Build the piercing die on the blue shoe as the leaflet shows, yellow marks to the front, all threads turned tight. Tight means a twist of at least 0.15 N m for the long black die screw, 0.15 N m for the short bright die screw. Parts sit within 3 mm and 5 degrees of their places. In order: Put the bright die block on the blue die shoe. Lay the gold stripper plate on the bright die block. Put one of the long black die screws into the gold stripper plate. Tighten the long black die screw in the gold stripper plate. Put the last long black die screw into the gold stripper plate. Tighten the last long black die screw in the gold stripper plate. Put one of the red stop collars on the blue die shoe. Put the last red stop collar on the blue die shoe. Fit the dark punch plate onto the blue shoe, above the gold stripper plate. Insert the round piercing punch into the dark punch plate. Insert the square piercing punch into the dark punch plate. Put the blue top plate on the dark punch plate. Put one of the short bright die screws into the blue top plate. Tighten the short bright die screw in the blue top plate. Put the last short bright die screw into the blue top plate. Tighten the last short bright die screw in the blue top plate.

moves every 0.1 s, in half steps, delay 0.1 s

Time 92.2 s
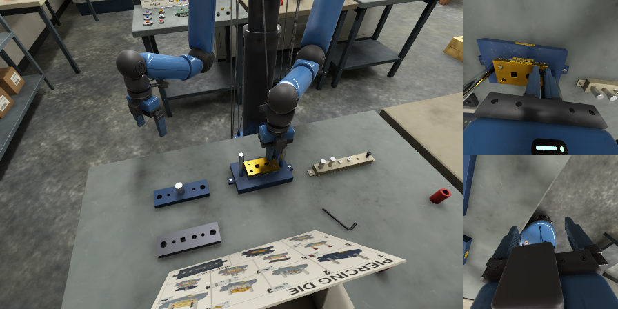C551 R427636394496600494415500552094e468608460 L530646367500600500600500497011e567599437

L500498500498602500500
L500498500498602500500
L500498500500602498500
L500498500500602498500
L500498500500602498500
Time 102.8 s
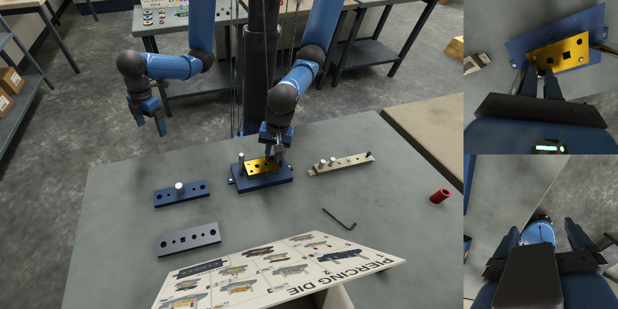C551 R427636394496600494415500552094e468608460 L530646367500600500404500528018e567599437

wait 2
L500498502500496500500
L498492502500480500500
L498488500500458500500
L496490500500426500500
L496496502500400502500
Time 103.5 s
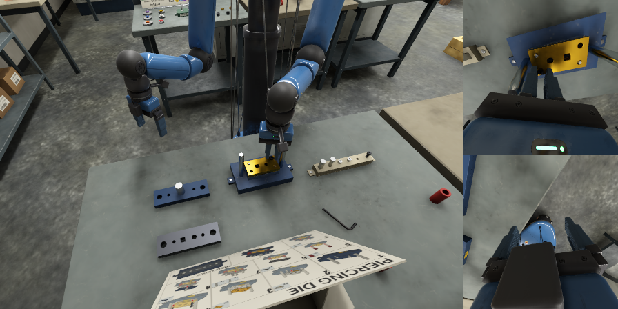C551 R427636394496600494415500552094e468608460 L530644367500600499400500504018e567599437

L498500502500388502500
L500500502500384502500
L500500500500384500500
L500500500502384500500
L500498500502384502500
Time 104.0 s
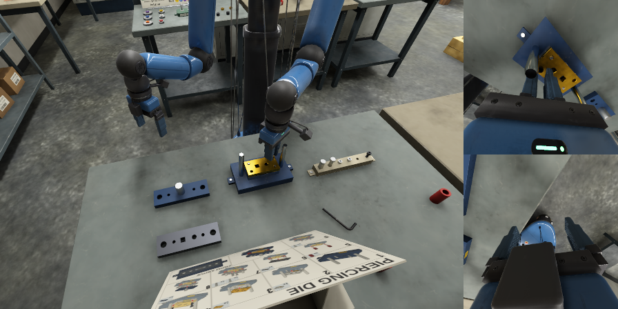C551 R427636394496600494415500552094e468608460 L529644367500600499440499420018e567599437

L500498500500384502500
L500500500500386500500
L500500502500386500500
L500500502500384502500
L500500500500384502500
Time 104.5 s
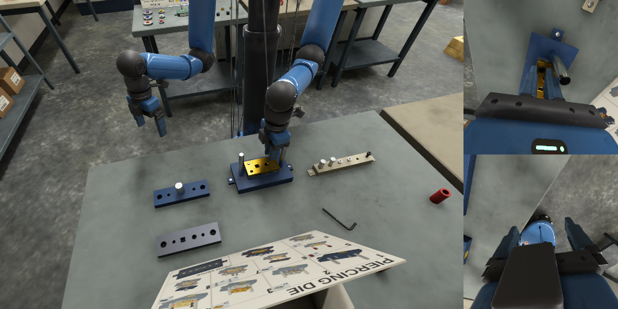C551 R427636394496600494415500552094e468608460 L529644367500600499545499410018e566599437

L500498500500384502500
L500498500500384502500
L500500500500384502500
L500500500500384502500
L500500500502384502500
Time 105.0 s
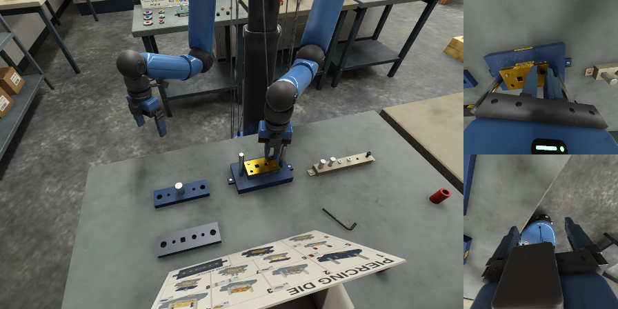C551 R427636394496600494415500552094e468608460 L529644367500600499600500500018e567599437

L500500500502386502500
L500498500500386500500
L502500502500384500500
L502500500500384502500
L504500500500390502500
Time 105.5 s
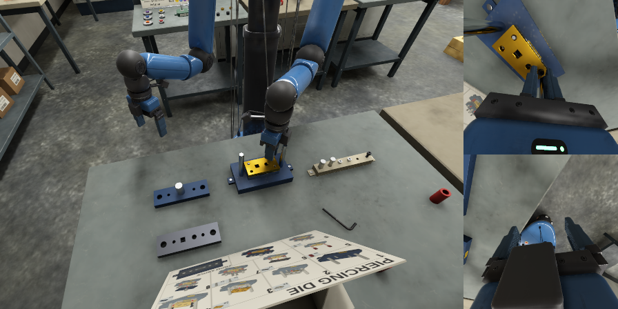C551 R427636394496600494415500552094e468608460 L529644367500600500534500594018e567599437

L504506500500414500500
L504514500500444500500
L502510500500472500500
hold
hold
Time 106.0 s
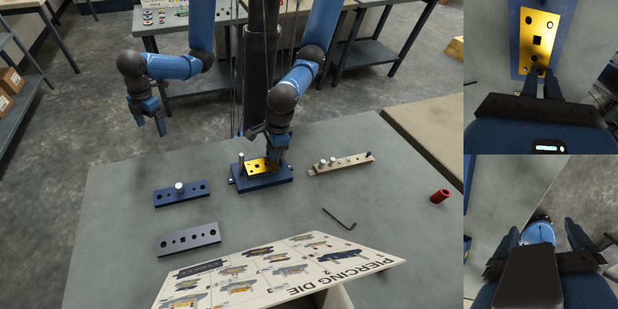C551 R427636394496600494415500552094e468608460 L530646367500600500476500597018e567599438

L500498500500500500482
hold
L500500500
hold
L500500500
hold
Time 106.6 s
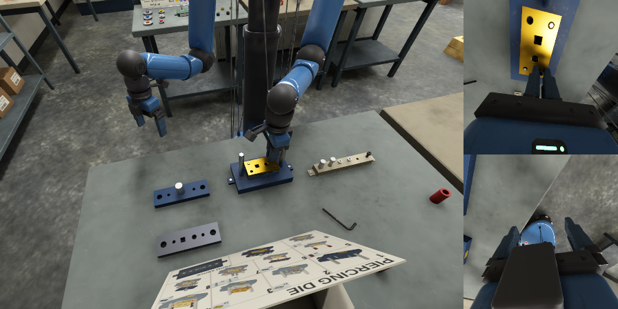C551 R427636394496600494415500552094e468608460 L530646367500600500476500597011e567599437

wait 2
L500500500500504500500
L500500500500516500500
L500500500500534500500
L500500500500564500500
L500500500500592500500
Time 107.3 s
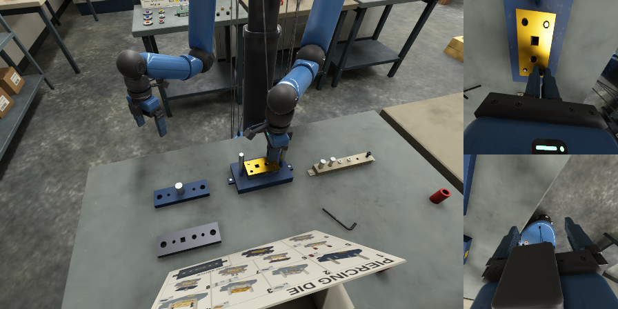C551 R427636394496600494415500552094e468608460 L530646367500600500496500600011e567599437

L500500500500604500500
L500500500500604500500
L500500500498604498500
L500500500498606498500
L500500500500606498500
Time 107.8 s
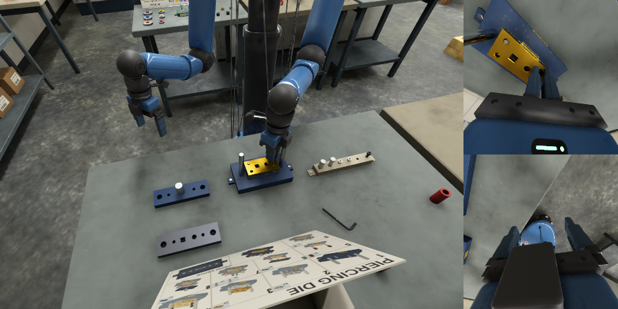C551 R427636394496600494415500552094e468608460 L530646367500600499575501566011e567599438

L500500500500604498500
L500500500500604500500
L500500500500606500500
L500500500500606498500
L500500500500604498500
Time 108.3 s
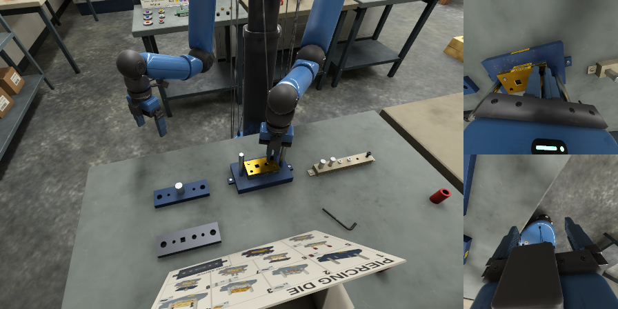C551 R427636394496600494415500552094e468608460 L530646367499600500596500471011e567599438

L500500500500606498500
L500498500498606498500
L500498500498604500500
L500498500500604500500
L500498500500606498500
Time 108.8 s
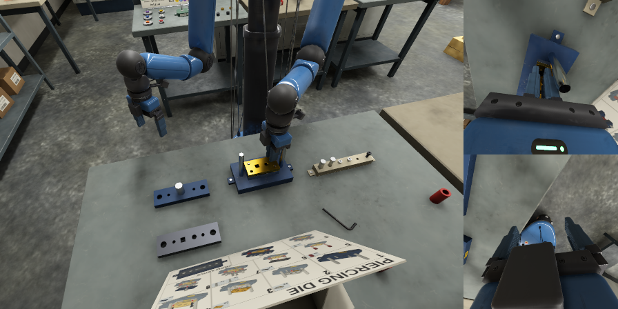C551 R427636394496600494415500552094e468608460 L530646367500600499527500404011e567599438

L500498500498606498500
L500498500498606500500
L500500500500608500500
L500500500500606498500
L500500500498606498500
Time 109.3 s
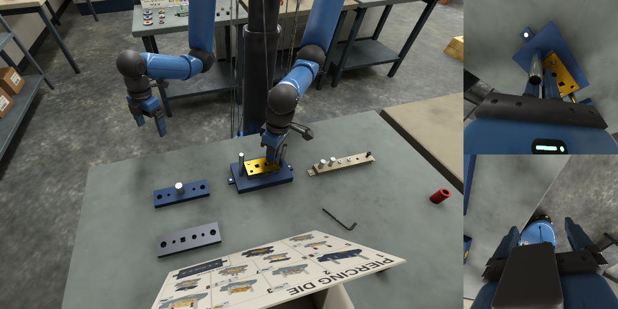C551 R427636394496600494415500552094e468608460 L530646367500600500426500433012e567599437

L500500500500606500500
L500500500500598500500
L500500500500562500500
hold
L500500502500504500500
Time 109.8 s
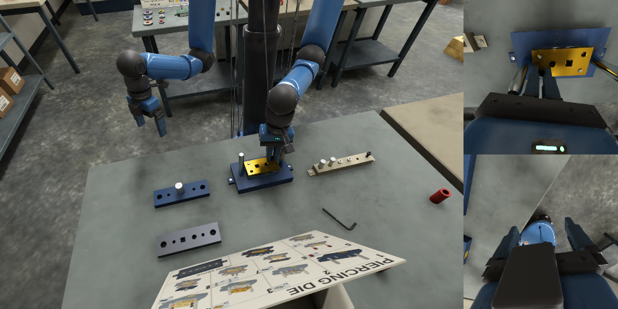C551 R427636394496600494415500552094e468608460 L530646367500600500400500504012e567599437

hold
L500500500500500500510
L500498500500500500506
hold
hold
hold
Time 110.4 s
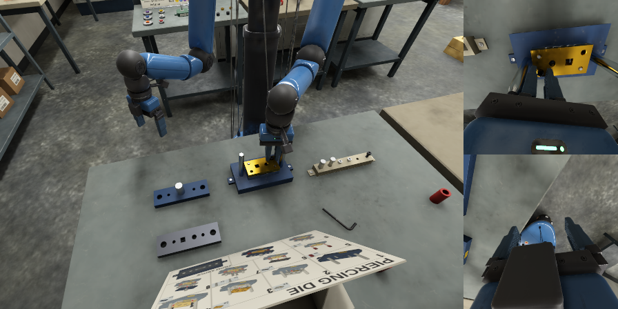C551 R427636394496600494415500552094e468608460 L530646367500600500400500505019e567599437

L500500502
L498500502
hold
hold
hold
L500490500
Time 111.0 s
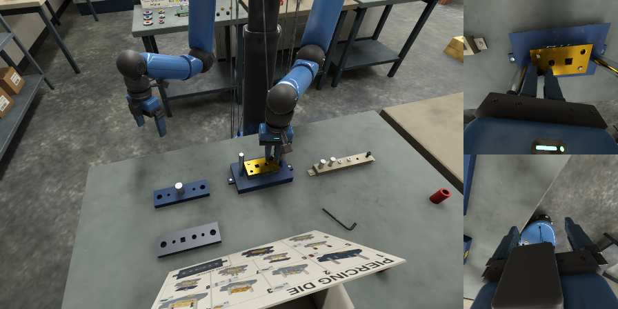C551 R427636394496600494415500552094e468608460 L530646367500600500400500505018e567599437

L500478500
L500458500
L500442500
L502430500494496502500
L504426498488490506500
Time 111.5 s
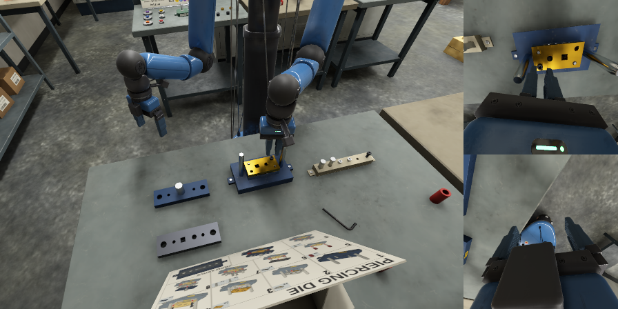C551 R427636394496600494415500552094e468608460 L530637367500600499400500505018e566598436

L514438494486476508500
L526454491486460510500
L538474489492442512500
L546490489498428512500
L552498487502420510500
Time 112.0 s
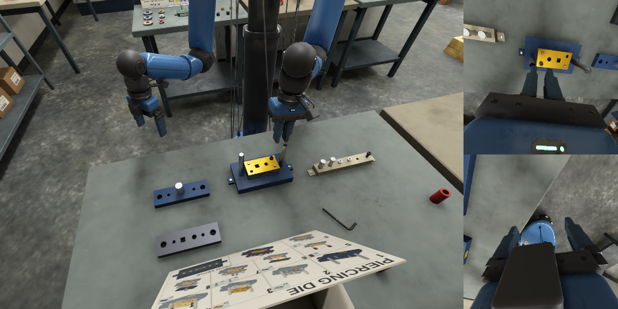C551 R427636394496600494415500552094e468608460 L537622365494599486406489467018e571600438

L554500489504418510500
L554502489502418510500
L554502491502416512500
L554504493504416512500
L554508493504416510500
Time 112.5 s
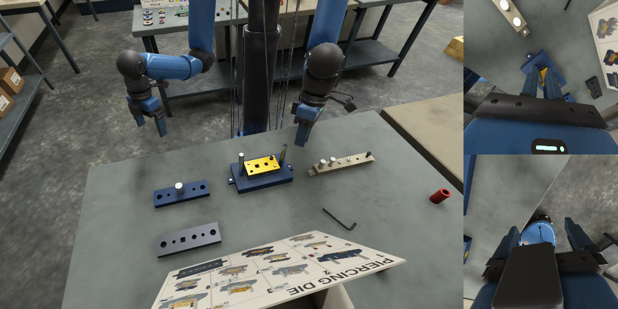C551 R427636394496600494415500552094e468608460 L550623362495599485452484414018e575601439

L554510495504416510500
L552512497506416510500
L552512499506416510500
L554512501506416510500
L554512503504416508500
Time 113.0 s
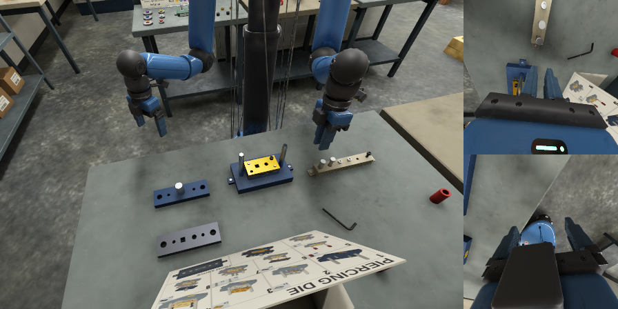C551 R427636394496600494415500552094e468608460 L566626360497599487539489409018e581602440

L552512505506416508500
L552512507506416508500
L552514507504416508500
L550514509502416506500
L550512509504416506500
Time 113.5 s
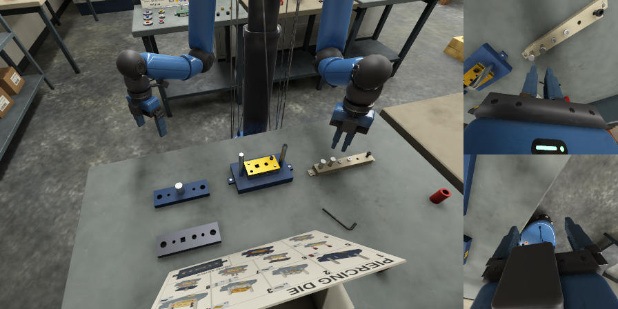C551 R427636394496600494415500552094e468608460 L581630362499600490594498466018e586604442

L550510509504414508500
L550512511502416506500
L550514515504416506500
L548512515504416506500
L546512515504416504500
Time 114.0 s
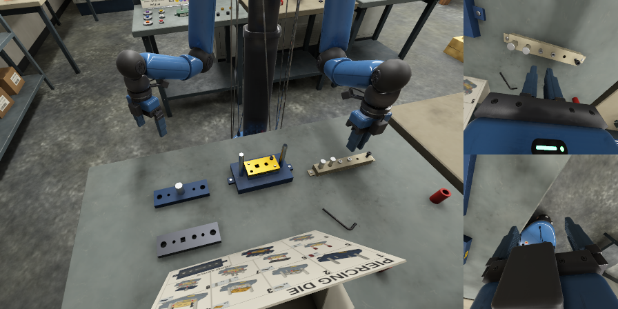C551 R427636394496600494415500552094e468608460 L595633365500600494589503545018e590604443

L546512517504416504500
L546512517504414504500
L546514519504414502500
L544514519504416502500
L542516519504420502500
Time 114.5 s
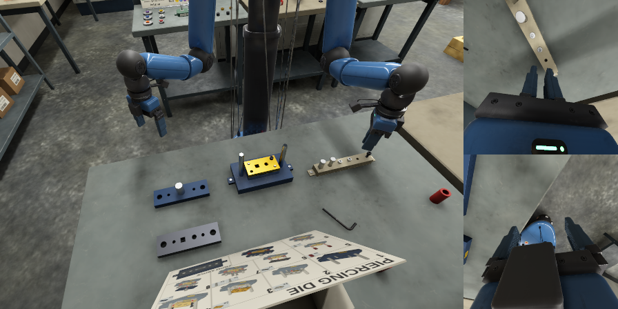C551 R427636394496600494415500552094e468608460 L608637370500600498528502596018e594605446

L536520517502434502500
L526526513500448500500
L516526508500468500500
L508522504500484500500
L502514502
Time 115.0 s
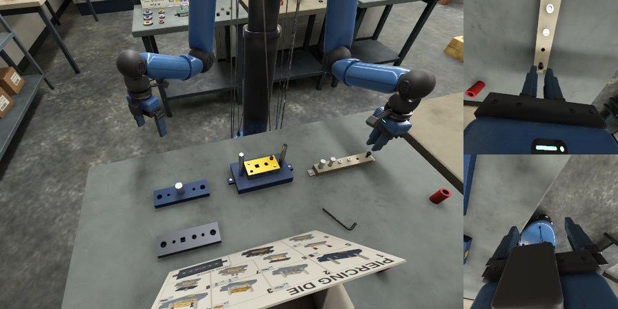C551 R427636394496600494415500552094e468608460 L616643373500600499478500598018e595606448

hold
hold
hold
L500500500
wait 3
L500506500500500500510
L500512500
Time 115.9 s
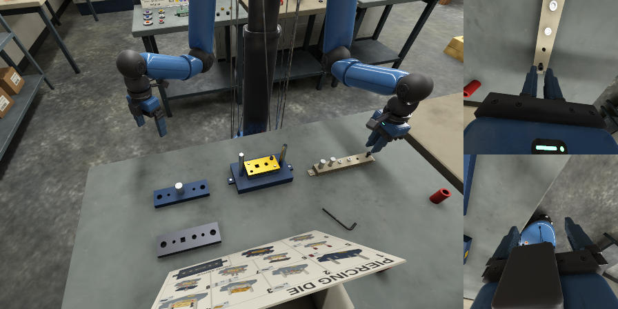C551 R427636394496600494415500552094e468608460 L616645373500600499477501597018e595606449

L500522500
L500530500502498500500
L500526502
L500514500
L500506500
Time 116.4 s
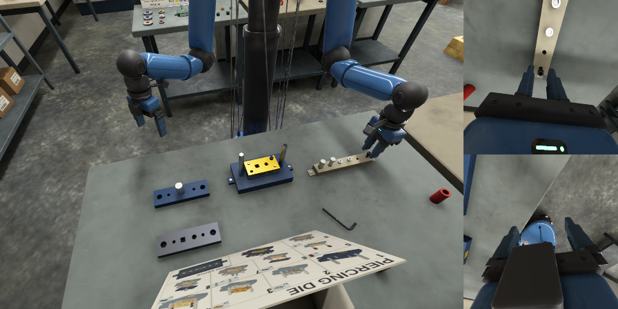C551 R427636394496600494415500552094e468608460 L616651373500600500476500597028e595606449

hold
hold
L500500500500500500472
hold
hold
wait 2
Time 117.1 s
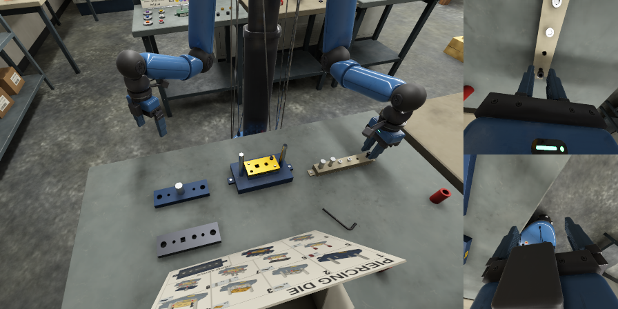C551 R427636394496600494415500552094e468608460 L616652373500600500476500597013e595606449

hold
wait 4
L500494502
L500486502
L500474500
L500460498
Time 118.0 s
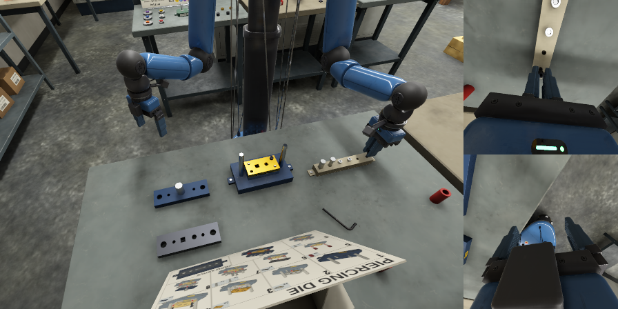C551 R427636394496600494415500552094e468608460 L616650373500600500476500597012e595606449

L500444498498500500500
L496434496496500498500
L482436484490498498500
L467444473484496498500
L449454463486494498500
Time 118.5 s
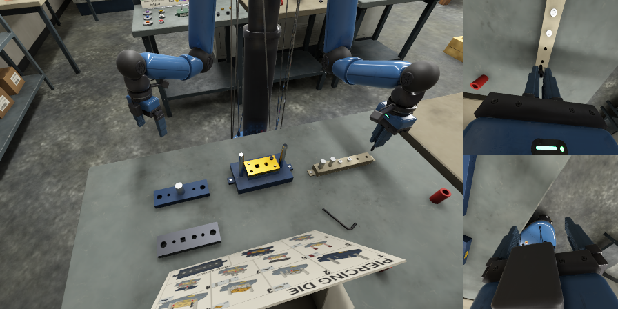C551 R427636394496600494415500552094e468608460 L614636371501600496476504597012e595605447

L433464456490492500500
L421472454492492502500
L415474456494492504500
L413476460496490506500
L409474462496490506500
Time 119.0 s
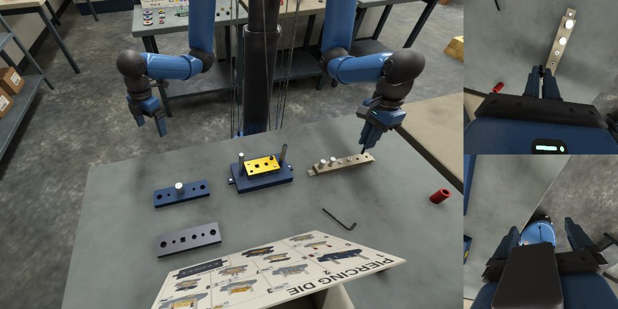C551 R427636394496600494415500552094e468608460 L593625359501599486468514594012e588602438

L405474468496492506500
L403474472496492506500
L399474477498490506500
L397474481498490506500
L398476487500492506500
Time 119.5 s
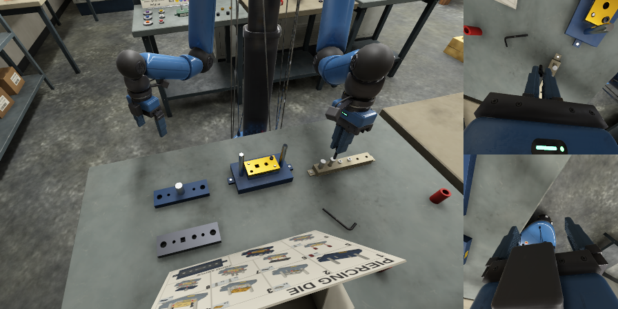C551 R427636394496600494415500552094e468608460 L568619351498599484459514590012e580598431

L398478493502492506500
L396482497504492506500
L396488503506492504500
L398494507508492502500
L402500512510492500500
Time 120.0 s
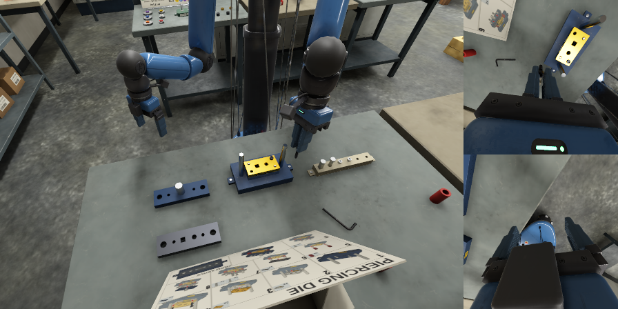C551 R427636394496600494415500552094e468608460 L539614349495599486451510587012e568591424

L406504516514492498500
L416510518516492496500
L436524516512494496500
L456542511508496498500
L478558507
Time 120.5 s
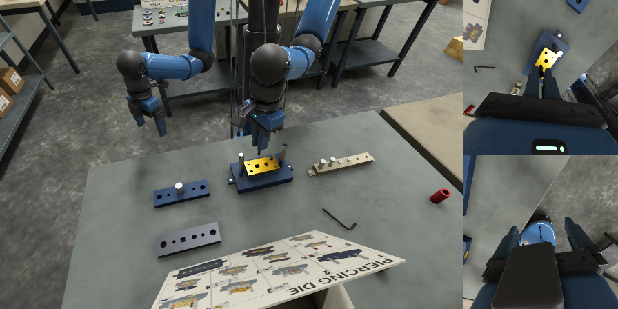C551 R427636394496600494415500552094e468608460 L514618354500600499445501584012e553582420

L494564502500500500500
L500560502
L500552502
L500536500
L500520500
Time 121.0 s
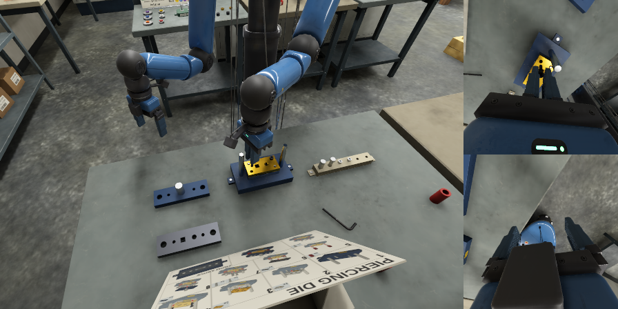C551 R427636394496600494415500552094e468608460 L513633354500600500445500583012e554584422

L500508500
L500502500
hold
hold
hold
L500502502
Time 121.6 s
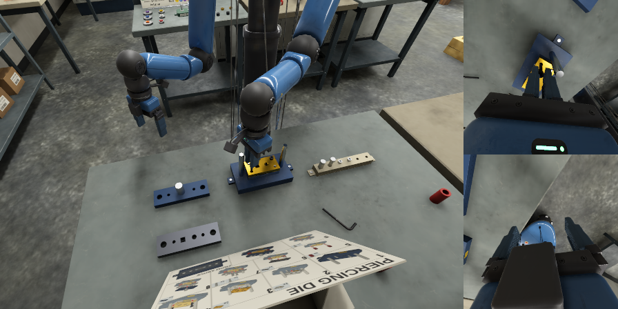C551 R427636394496600494415500552094e468608460 L512636354500600500445500583012e554584422

L500504502
L500508502
L500510502
L500514502
L500518500
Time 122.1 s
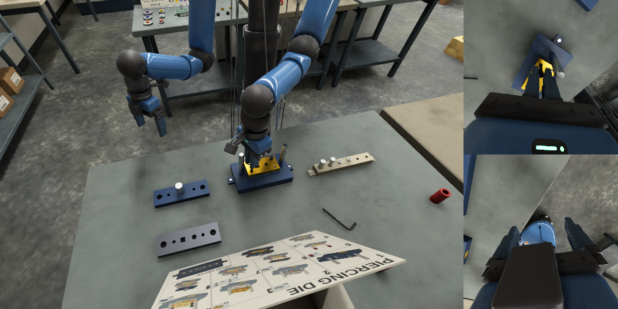C551 R427636394496600494415500552094e468608460 L513638354500600500445500583012e554585423

L500524500
L500528500
L500528502
L500524500
L500518502
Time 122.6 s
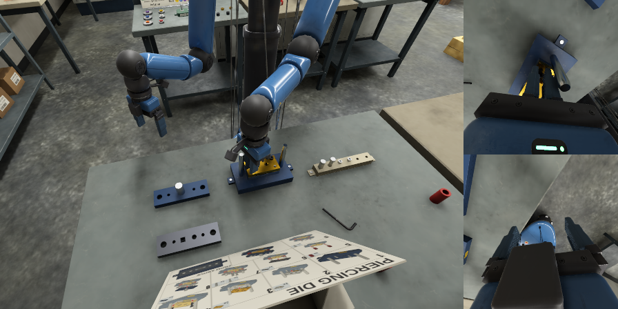C551 R427636394496600494415500552094e468608460 L513646354500600500445500583012e554585423

L500508500
hold
hold
hold
L500506502500516500500
L500506502500536500500
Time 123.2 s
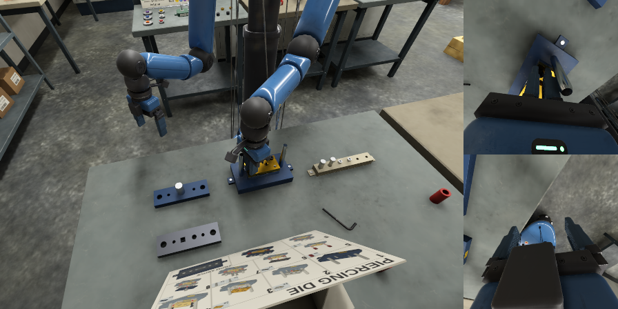C551 R427636394496600494415500552094e468608460 L513646354500600500445500583012e554585423

L500506502500564498500
L500506500500590498500
L500506500500600500500
L500506500500602500500
L500506500500604498500
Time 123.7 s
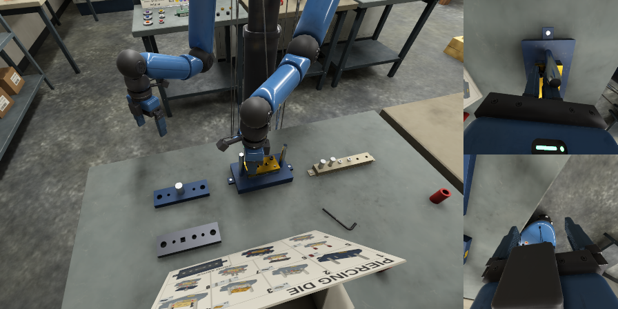C551 R427636394496600494415500552094e468608460 L512646354500600499507501600012e554585423

L500506500500604498500
L500506500500604500500
L500506498500604500500
L500506498500604498500
L500506498500604498500
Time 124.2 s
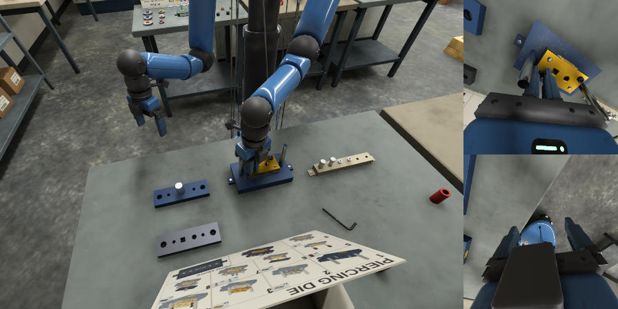C551 R427636394496600494415500552094e468608460 L513646355500600500587500549012e554585423

L498506500500604498500
L498504500500604500500
L498504500500604500500
L498504500500604500500
L498504500500604500500
